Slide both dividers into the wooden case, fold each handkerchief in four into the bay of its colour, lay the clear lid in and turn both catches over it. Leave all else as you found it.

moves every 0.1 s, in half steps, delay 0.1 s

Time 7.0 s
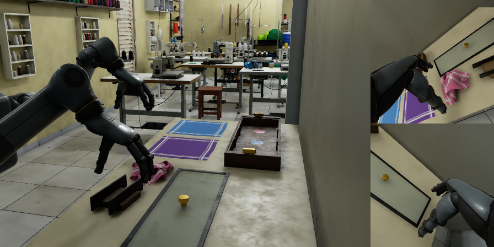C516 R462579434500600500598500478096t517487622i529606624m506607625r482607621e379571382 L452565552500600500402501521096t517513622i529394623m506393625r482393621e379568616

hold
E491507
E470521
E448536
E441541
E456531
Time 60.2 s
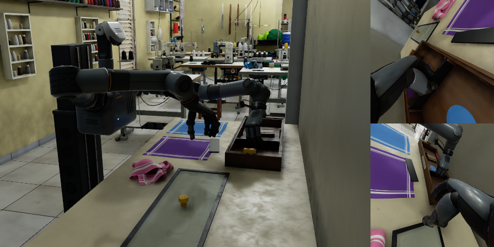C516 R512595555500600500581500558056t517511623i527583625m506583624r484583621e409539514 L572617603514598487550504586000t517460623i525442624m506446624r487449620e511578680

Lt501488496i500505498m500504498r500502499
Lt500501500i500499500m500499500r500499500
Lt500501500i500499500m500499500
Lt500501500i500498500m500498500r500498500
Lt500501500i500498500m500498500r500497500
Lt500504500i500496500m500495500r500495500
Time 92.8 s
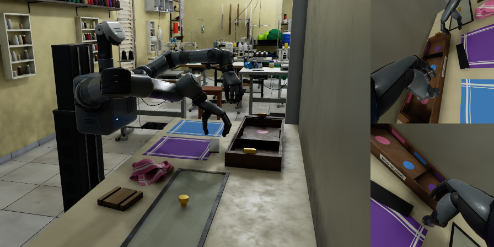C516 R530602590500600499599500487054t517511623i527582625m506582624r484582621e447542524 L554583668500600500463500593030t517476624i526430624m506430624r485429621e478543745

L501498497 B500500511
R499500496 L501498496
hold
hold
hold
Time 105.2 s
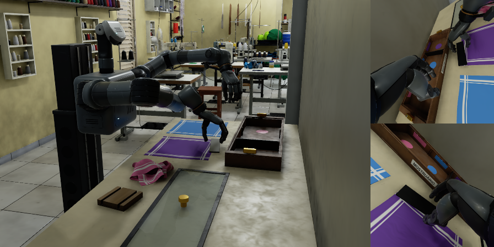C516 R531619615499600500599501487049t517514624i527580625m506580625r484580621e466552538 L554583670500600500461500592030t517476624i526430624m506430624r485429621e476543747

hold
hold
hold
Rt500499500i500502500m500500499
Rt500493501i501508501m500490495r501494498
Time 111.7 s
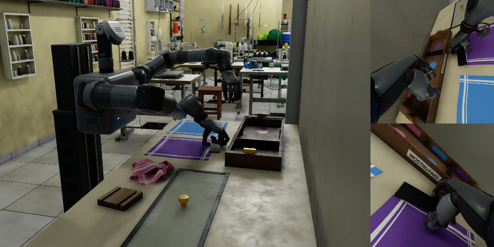C516 R532628615500600500596500474024t517518608i526573609m506544575r487540567e469558541 L553583670500600500461500592030t517476624i526430624m506430624r485429621e476542747

Ri500496498
Rm500500497r500500497
Rt501504500i500496499m500500497r500500497
Rm500500497r500500497
Rm500500497r500500497
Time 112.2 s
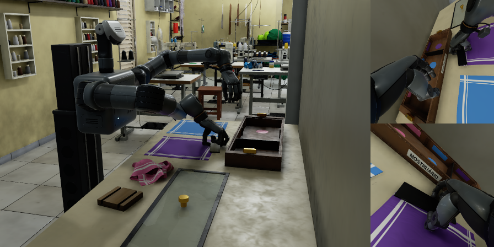C516 R532628615500600500596500474023t517519607i526573608m506544570r487540562e469558542 L553583670500600500461500592030t517476624i526430624m506430624r485429621e476542747

R500500500
R500498500m500500497r500501498
R500494500
R500490500
R500488500m500501498r500501499
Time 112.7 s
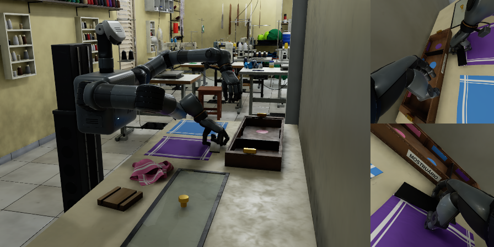C516 R532627615500600500596500474022t517519608i526572609m506544566r487541559e469558541 L554583670500600500461500592030t517476624i526430624m506430624r485429621e476542747

R500486500
R500484500
R500482500
R500482500
R500484500
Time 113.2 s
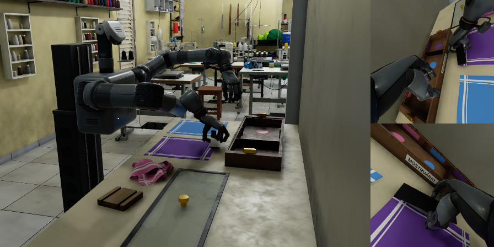C516 R532623615500600500596500474023t518519608i526573609m506545565r487542558e468556541 L554583670500600500461500592030t517476624i526430624m506430624r485429621e476542747

R500486500
R500490500
hold
R499498498
hold
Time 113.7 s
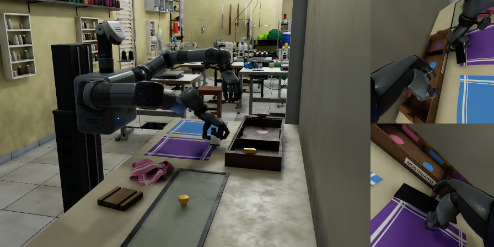C516 R532621615500600500596500474023t518519608i526573609m506545565r487542558e468555541 L554583670500600500461500592030t517476624i526430624m506430624r485429621e476542747

hold
hold
R498498501499500498500 L497500497498504501500t500496500i500504500m500504500r500504500
R498494501501498496500 L496498493496506499500t500496499i500501500m500501500
R498492501501496496500 L496498493494508500500t500498500i500501500m500502500r500501500
R498494499501496496500 L494500493494508500500t500498500i500501500r500501500
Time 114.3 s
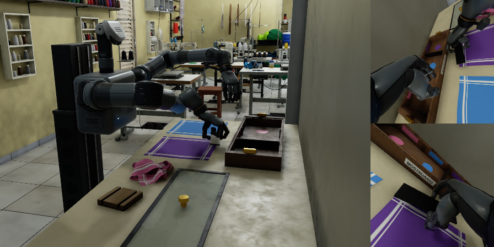C516 R532620615502600500597498475023t518519608i526573609m506545565r487542558e467555540 L553583669500600497464503593024t517473623i525432624m506432625r486433621e476543747

R499494498501496496500 L493500492494508500500t501494499i500504499m500502499r500501500
R499494498503496495500 L493500492493508498500t500499500i500500501m500501500
R498492501502496493500 L495500491493508498500t500496499i500502500m500502500
R498492501500496494500 L493498492494510500500t500503501i500500501m500501501
R498492499500494494500 L493498492492510500500
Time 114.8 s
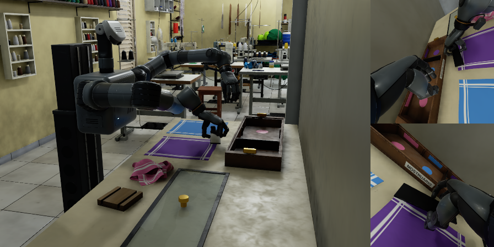C516 R532618615507600502597494478023t518519608i526573609m506545565r487542558e466555538 L551583667501600491471509595019t517470623i525434625m506434624r486434621e476543747

R498494499503494495500 L495500491492510500500
R498494499503496495500 L495500491494508500500
R499492498500496494500 L493498492494508500500
R500492500500496494500 L493498492494510500500
R498494501501496496500e493490492 L493500492494510500500
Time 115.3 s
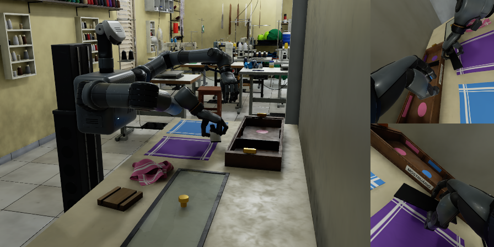C516 R532616615512599503598489483023t518519608i526573609m506545565r487542558e464555535 L550582664500599485480515597022t517472624i525434625m506434625r486434621e477544747

R498494499503496495500e491490490 L496500493492508500500
R499492498502496493500 L496500493492508500500
R498492501500496494500 L493498492494510500500
R498492499501496496500 L493498490493510498500
R499492498501494496500 L493500492493510498500
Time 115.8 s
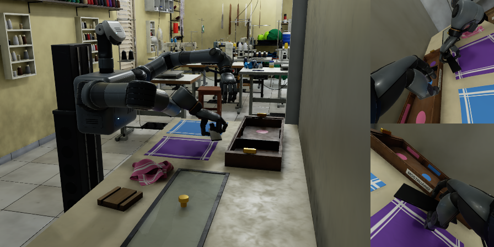C516 R531614615517598505598484487023t518519608i526573609m506545565r487542558e462554533 L548582662499598478489522597022t517472624i525434625m506434625r486434621e478545746

R499492498502494493500 L493500492494508500500
R498494499502496493500 L495500491494508500500
R498494499501496496500 L495500491492510500500
R498492501501496496500 L493500492492510500500
R498492501503496495500 L493500492494508500500
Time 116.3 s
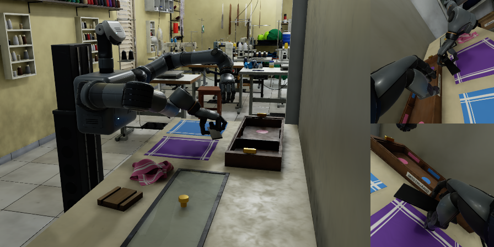C516 R531612614522597507597479491023t518519608i526573609m506545565r487542558e460554531 L547582659497596471498528596022t517472624i525434625m506434625r486434621e479546746

R498492499502496493500 L495498491494508500500
R499492498500496494500 L495498491494510500500
R499494498501494496500 L495500491494510500500
R498494501503494495500 L493500492494510500500
R498494501502496493500 L493500492494508500500
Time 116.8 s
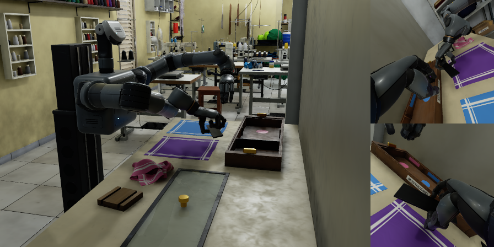C516 R531610614526596509596474495023t518519608i526573609m506545565r487542558e457555529 L545582656495594466506534594022t517472624i525434625m506434625r486434621e481548745

R498492499500496494500 L493500492491508498500
R499492498501496496500 L495498491491510498500
R499492498503496495500 L495498491494510500500
R499494498502496493500 L495500491494508500500
R498494499500496494500 L493500492494508500500
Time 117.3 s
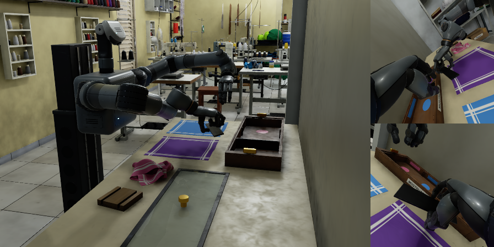C516 R531608614531594512595469499023t518519608i526573609m506545565r487542558e455556527 L544582654492591460515540590022t517472624i525434625m506434625r486434621e483549744

R498494499501494496500 L493500492494510500500
R498492501501494496500 L495500491494510500500
R498492501502496493500 L495500491492510500500
R498492499502496493500 L495500491492510500500
R499494498501496496500 L493500492494508500500
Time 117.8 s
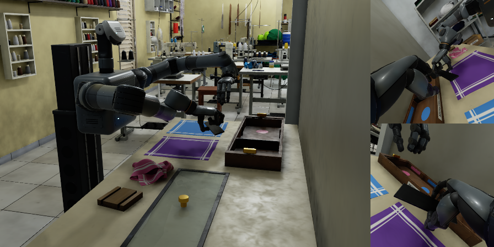C516 R531607614536592514593463503023t518519608i526573609m506545565r487542558e453556525 L542582651489588455523547586022t517472624i525434625m506434625r486434621e485552742

R499494498501496496500 L493500490494508500500
R499492498502496493500 L495500491494510500500
R499492498502496493500 L495500491493510498500e511520495
R498494499501496496500 L495498489493508498500e511522495
R498494501501494496500 L495500491494508500500e507524496
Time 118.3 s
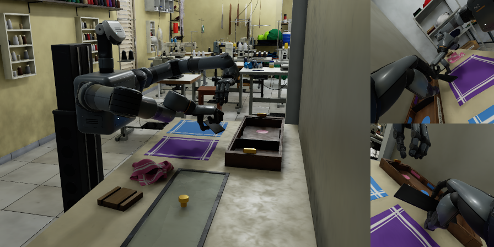C516 R531605614540590517591459506023t518519608i526573609m506545565r487542558e451557523 L540581649485586450530552580022t517472624i525434625m506434625r486434621e488556741

R498492501502494493500 L493500492494510500500
R499492498502496493500 L495500491492510500500
R498494499501496496500 L495498489492510500500e512518490
R498492499501496496500 L495498491494508500500e512526492
R500492500502496493500 L493500492494508500500
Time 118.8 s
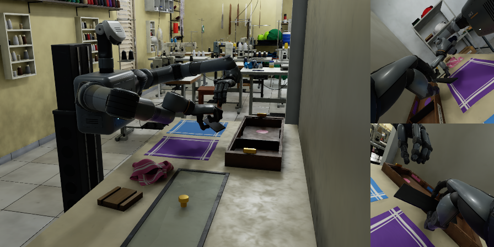C516 R530603614544588519588454510023t518519608i526572609m506545565r487542558e448558521 L539581646481582446537557573022t517472624i525434625m506434625r486434621e491562739

R500492500502494493500 L493500492493510498500
R498494499500494494500 L495500489494510500500e511522488
R498494499501496496500 L495500489494510500500e510526491
R499494498503496495500 L495500491494508500500e511524486
R500492500502496493500 L495498491492510500500e511522486
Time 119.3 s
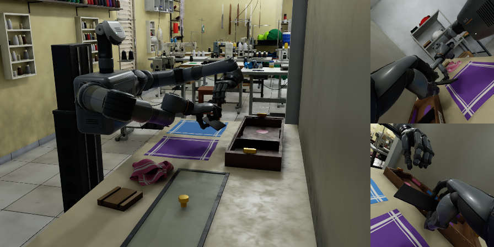C516 R530601614547585522585449513023t518519608i526572609m506545565r487542558e446559520 L537581644477579443544561566022t517472624i525434625m506434625r486434621e493567736

R498492499500496494500 L493500490492510500500e509524487
R498494499501496496500 L495500489493508498500e509522487
R498494501503494495500 L495500491494508500500e509520487
R499492498502494493500 L493500492494510500500e510522484
R499492498500496494500 L495498489494510500500e509524483
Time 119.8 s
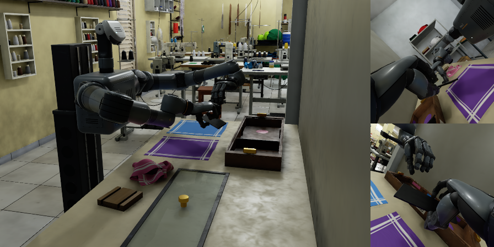C516 R530599614551582526581444516023t518519608i526572609m506545565r487542558e443561518 L536581641472575440549565558022t517472624i525434625m506434625r486434621e496573732

R499494498501496496500 L495500489494508500500e509522483
L496500495496504499500
R500498500
hold
hold
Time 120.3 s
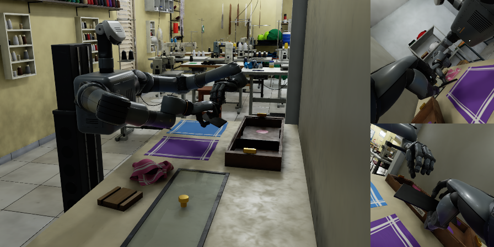C516 R530598613553581528580442518023t518519608i526572609m506545565r487542558e442561518 L535581639469573439552567553022t517472624i525434625m506434625r486434621e497576730

R498496501501498498500 L498500494498504499500
R498494499500496494500 L495498491494508500500e507520483
R499494498500496494500 L495498489494510500500e508526479
R499494498503496495500 L495500489494510500500e508522479
R499492498503496495500 L495500491494510500500e508520479
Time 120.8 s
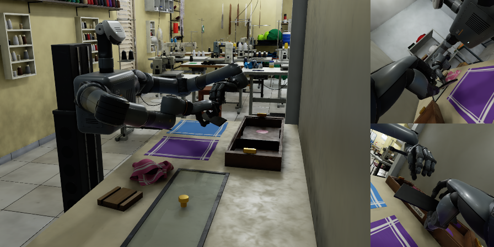C516 R530597613555578530577439519023t518519608i526572609m506545565r487542558e441562517 L534581637465570438556569546022t517472624i525434625m506434625r486434621e499581726

R499492498502496493500 L493500492494510500500e506522479
R498494499500496494500 L493500490494510500500e506520479
R498494501501494496500 L495500489492508500500e506518479
R498492501503494495500 L495500491491508498500e507514481
R499492498502496493500 L495500491493510498500
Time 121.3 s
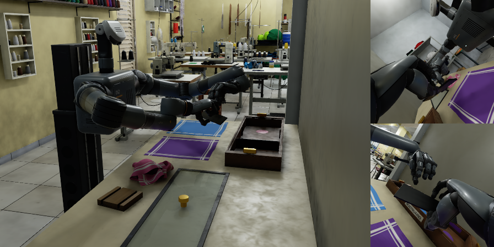C516 R529595613557575533572435522023t518519608i526572609m506545565r487542558e438564516 L532581635460566436560571536022t517472624i525434625m506434625r486434621e500586721

R499494498500496494500 L495498489494510500500
R499492498501496496500 L495498489494508500500
R498494499503496495500 L493500492496508499500
R498496501501496496500 L496500495496506499500
R500496500501496496500 L496500495496506499500
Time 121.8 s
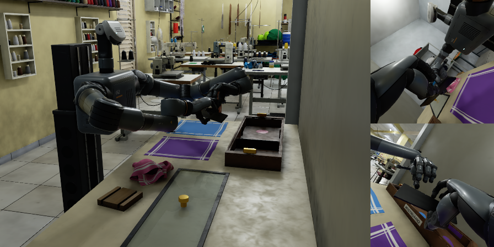C516 R529593613560572536568431524023t518519608i526572609m506545565r487542558e436566515 L531580633456563436563573528022t517472624i525434625m506434625r486434621e502587716

R500494500 L496500495496506499500
R498496501501498498500 L498500494496504501500
R498496501 L496500495496504501500
hold
hold
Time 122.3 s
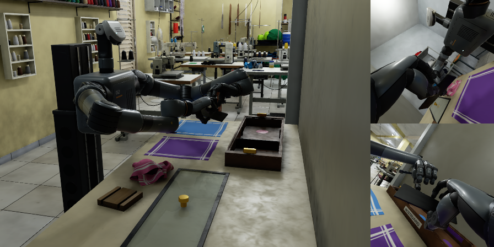C516 R529592613561570538566429525023t518519608i526572609m506545565r487542558e436567515 L530580631453560435564574522022t517472624i525434625m506434625r486434621e503588714

hold
L495504497501504496500
L488508495502506491500
L483512493500506492500
L481516493500506494500
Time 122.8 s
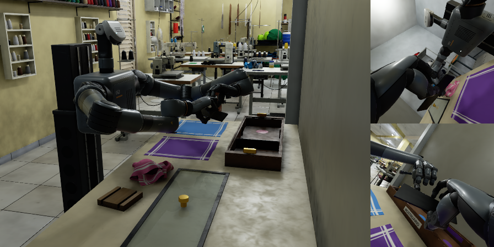C516 R529592613561570538566429525023t518519608i526572609m506545565r487542558e436567515 L529582631454562437568571521022t517472624i525434625m506434625r486434621e503588714

L483518493501504496500
L484516490
L483516491
L483516493
L490510495
